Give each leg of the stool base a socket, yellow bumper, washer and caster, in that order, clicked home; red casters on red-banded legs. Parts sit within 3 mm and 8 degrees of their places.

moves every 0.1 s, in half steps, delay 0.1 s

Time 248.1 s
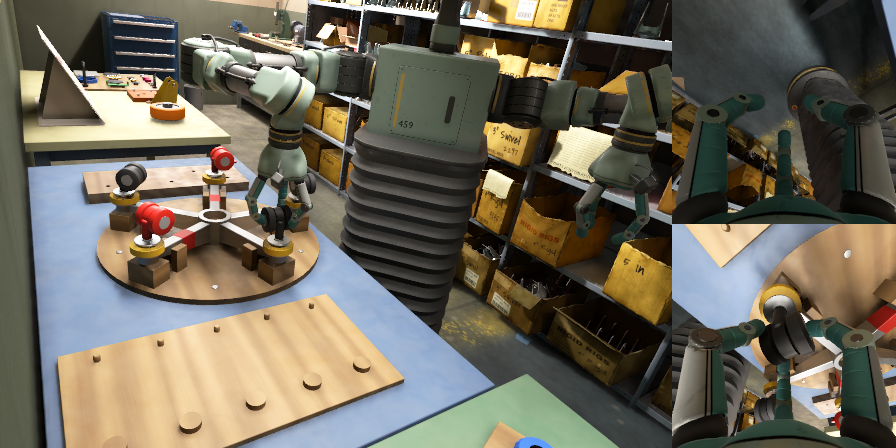C525 R483596457499600506413496550052t500468645i528519644m470517646e435534504 L627575437500600500407500463051t500534647i529483647m470483647e688523470

R498536499504500499500
hold
hold
hold
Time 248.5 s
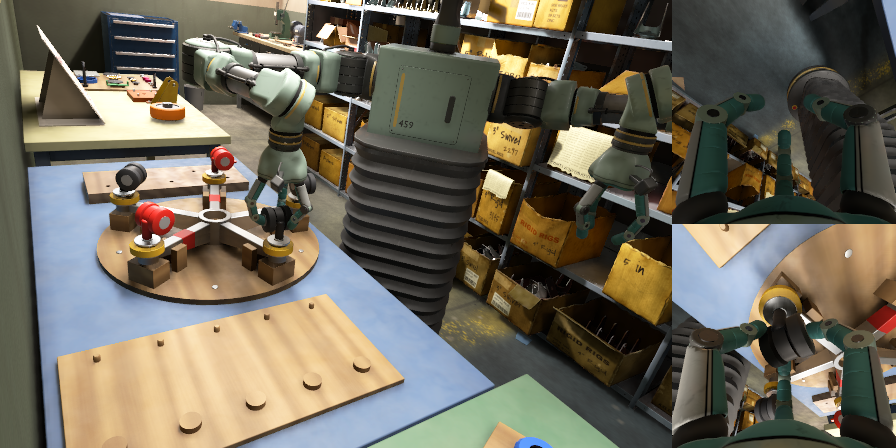C525 R483596457499600508413495550051t500469644i526519643m469519645e436535503 L627575437500600500407500463051t500534647i529483647m470483647e688523470

R499524504
R499516504
R499506504
R499500504t500525489i471480485m536479482
R499500504t500509497i489493497m514492496
Rt500499500i500500501m500501500
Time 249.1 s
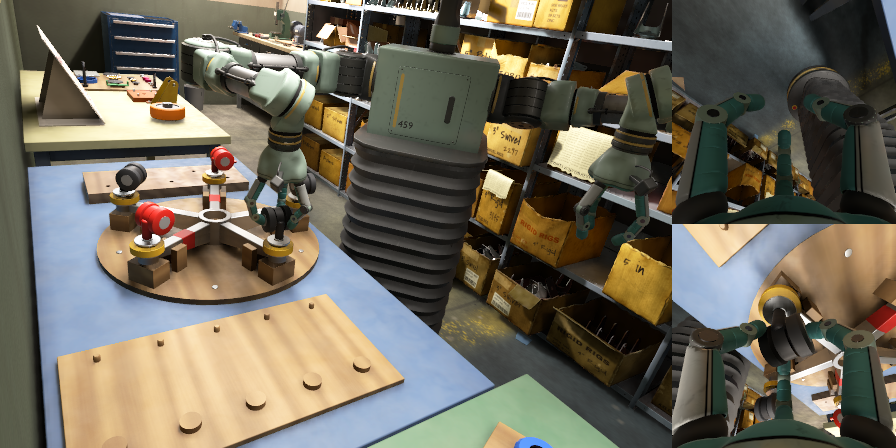C525 R483596457499600509413495549051t500469644i526519643m468518645e436534503 L627575437500600500407500463051t500534647i529483647m470483647e688523470

Rt500499500i501501500m499501500
Rt500498500i502501500m499501500
hold
Rm499500500
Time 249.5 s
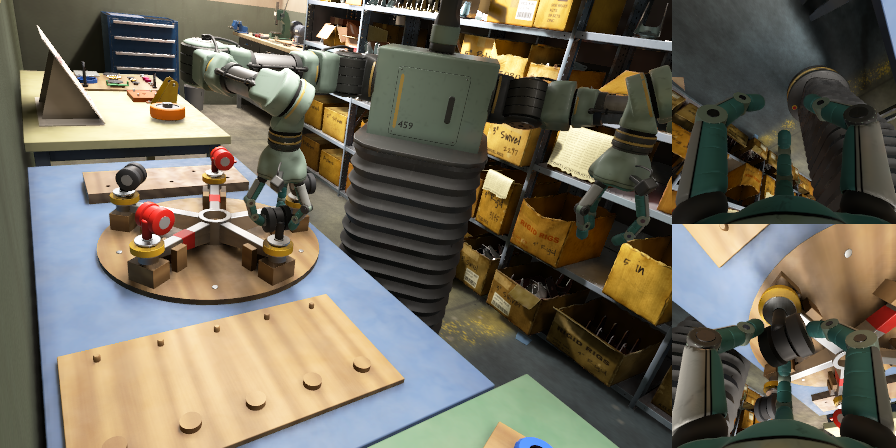C525 R483596457499600508413495549056t500466645i528520644m467520646e436534503 L627575437500600500407500463051t500534647i529483647m470483647e688523470

hold
R501494502
R499480502
R499462502t500500499
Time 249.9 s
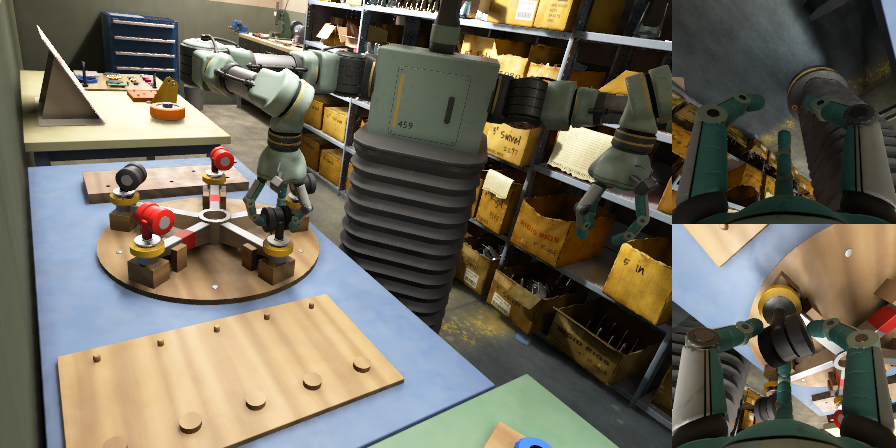C525 R483596457499600508413495549058t500465645i529521644m466520646e436534503 L627575437500600500407500463051t500534647i529483647m470483647e688523470

R499436502m501500500
R499418502
R499418504t500499501
R501430502t500497502i503500502m500500501
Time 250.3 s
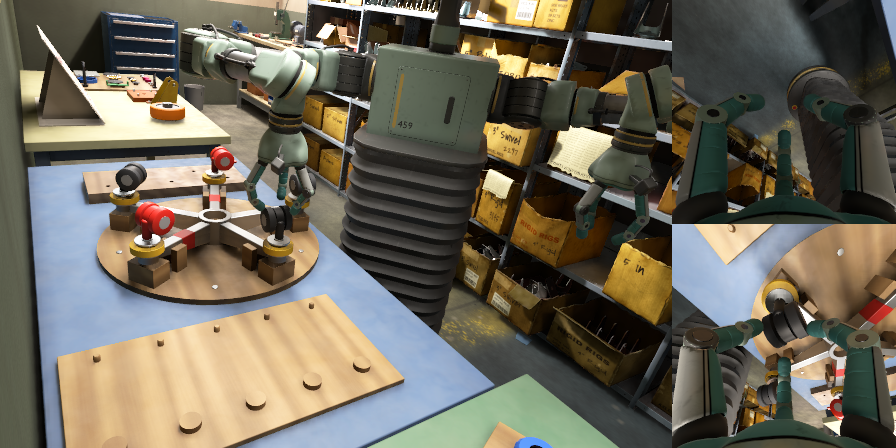C525 R483586457499600508413495549058t500465644i529521644m466520646e436529504 L627575437500600500407500463051t500534647i529483647m470483647e688523470

R499454502t500496502i504500502m499500501
R499476502t500496502i504499502
Ri503499501
hold
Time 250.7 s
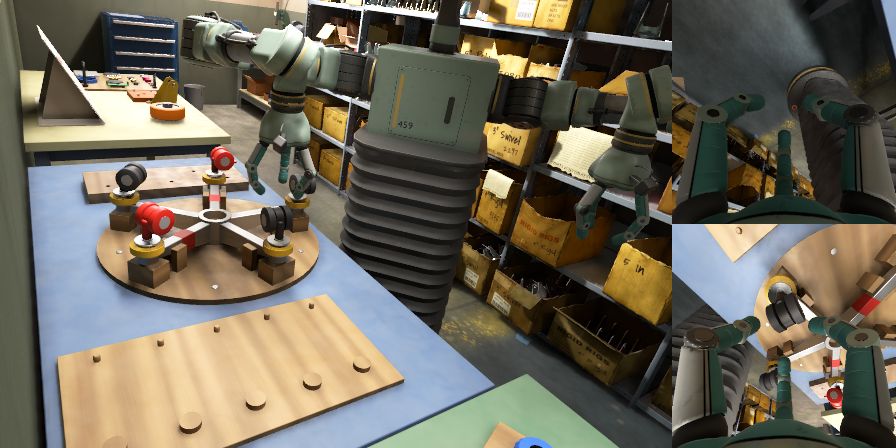C525 R483579457499600508413495549063t500461646i533520646m465520647e436524504 L627575437500600500407500463051t500534647i529483647m470483647e688523470

hold
R503478505t500492500i507504500m493504500
R509456511t500487500i511507500m489506500
R530430525i510506500
R551418541
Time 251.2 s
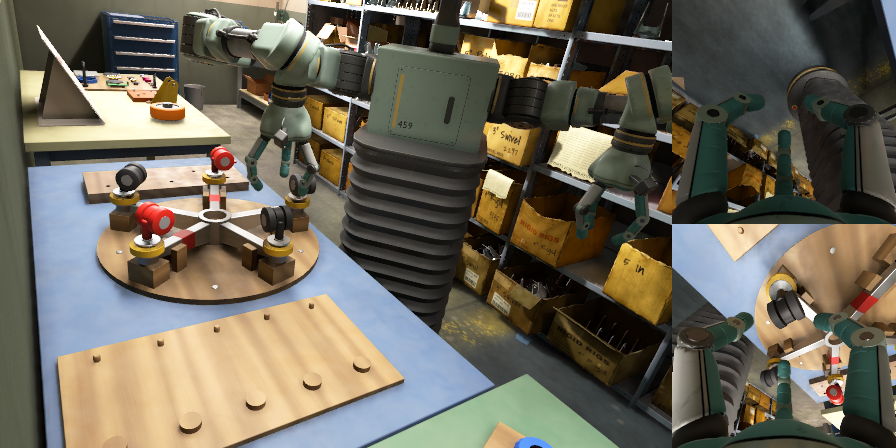C525 R484575457499600508413495549082t500451647i542524647m458524647e437522504 L627575437500600500407500463051t500534647i529483647m470483647e688523470

R574420556
R582430562
R576450556
R560468546
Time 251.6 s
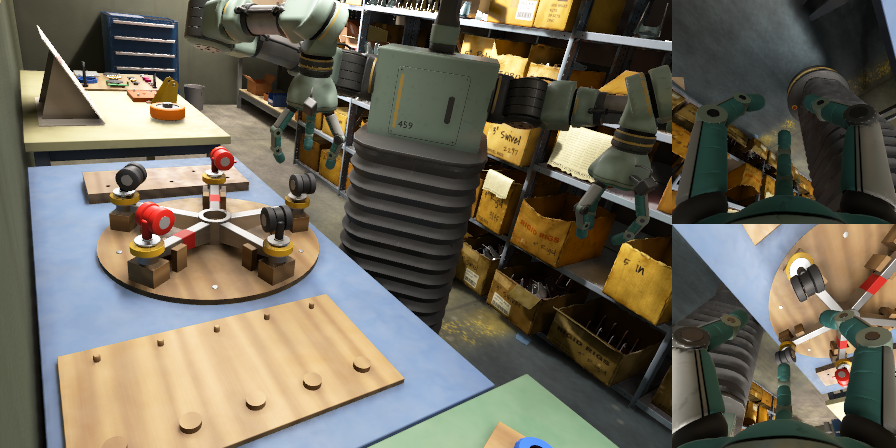C525 R495563466499600508413495549089t500447647i545526647m455526647e439515502 L627575437500600500407500463051t500534647i529483647m470483647e688523470

R536482529
hold
hold
R499498504
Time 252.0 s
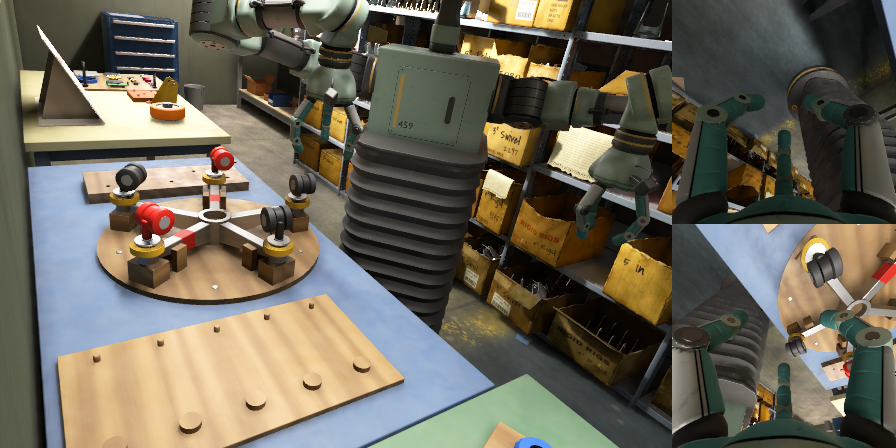C525 R502560470499600508413495549089t500447647i545526647m455526647e442513500 L627575437500600500407500463051t500534647i529483647m470483647e688523470

hold
hold
hold
hold
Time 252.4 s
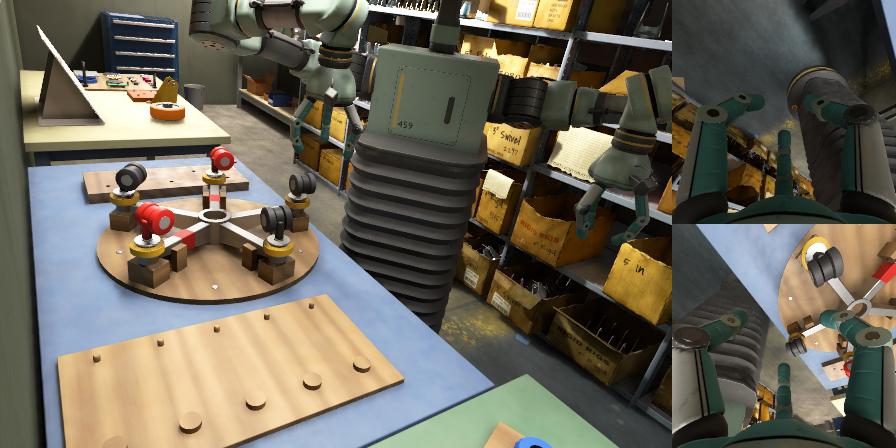C525 R502560470499600508413495549089t500447647i545526647m455526647e442513500 L627575437500600500407500463051t500534647i529483647m470483647e688523470

hold
hold
hold
hold
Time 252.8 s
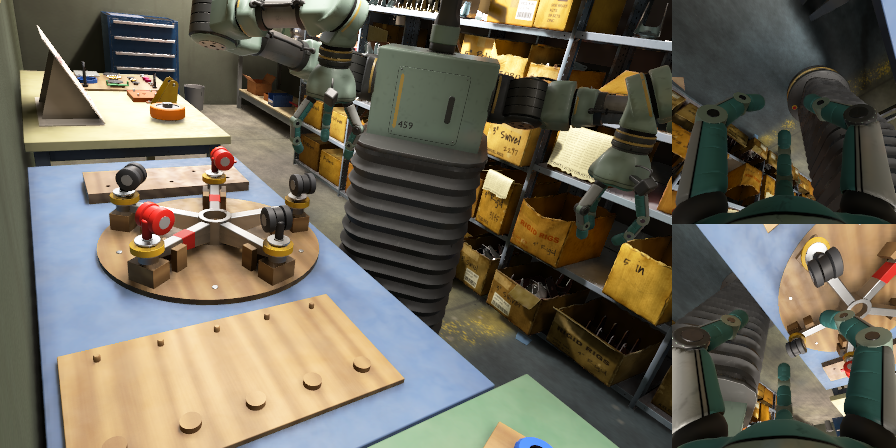C525 R502560470499600508413495549089t500447647i545526647m455526647e442513500 L627575437500600500407500463051t500534647i529483647m470483647e688523470

done
